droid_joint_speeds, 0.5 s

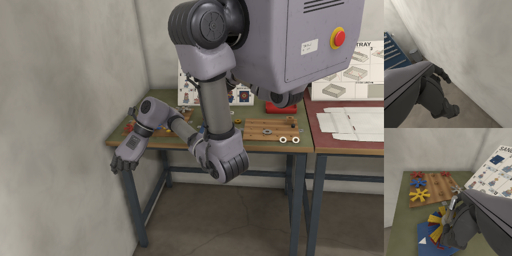R joints 20 -4 79 21 -65 0, 585 -148 876, -8 40 -91, 99 10 -4, 12, tips 15 27 108, 22 62 110, 5 45 63, -12 43 56, -28 40 51. L joints -7 -7 107 -46 -95 115, 362 360 910, 33 11 -94, 41 -91 4, 36, tips 15 -12 125, 24 -82 126, 5 -43 74, -11 -40 66, -27 -38 59. Torso joints 553. Base. Camera -515 569 1494, 77 -42 -47, -53 -85 -10

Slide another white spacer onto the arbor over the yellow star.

[0.00, 0.00, 0.00, 0.01, -0.01, -0.02, 0.86, -0.002, -0.014, 0.005, 0.002, 0.016, 0.006, 0.000, 0.000, 0.000, 0.000, 0.000, 0.000, 0.000, 0.000, 0.000, 0.04, 0.07, -0.08, 0.11, 0.23, -0.20, 0.62, 0.000, 0.000, 0.000, 0.000, 0.000, 0.000, 0.000, 0.000, 0.000, 0.000, 0.000, 0.000, 0.000, 0.000, 0.000, 0.000, 0.000, 0.000, 0.000]
